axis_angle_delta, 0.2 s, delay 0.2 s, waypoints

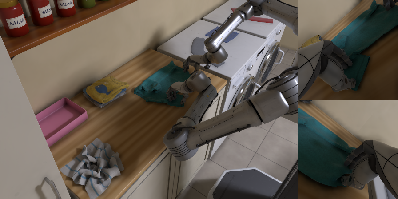R 645 -145 22, 24 0 -97, 97 0 24, 28, tips 15 29 134, 24 74 136, 6 73 135, -11 75 132. L 559 101 21, 5 0 -100, -99 11 -5, 36, tips 14 -24 134, 25 -76 136, 6 -77 135, -12 -78 131. Base. Camera 47 970 915, 47 -58 -67, -78 -63 0

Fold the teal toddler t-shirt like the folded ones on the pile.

right position: -1.4 -0.1 -0.2; rotation: -0.84 0.36 -0.41 0.1; gripper: 3.3; thumb: -0.1 -0.4 0.1; index: 0.0 -0.1 -0.1; middle: 0.0 -0.1 0.0; ring: 0.0 0.0 0.0
left position: 0.0 0.0 -0.4; gripper: 3.6; thumb: 0.0 0.1 -0.1; index: 0.0 0.0 0.0; middle: 0.0 0.0 0.0; ring: 0.0 -0.1 0.0
base: 0.0 0.0 0.0
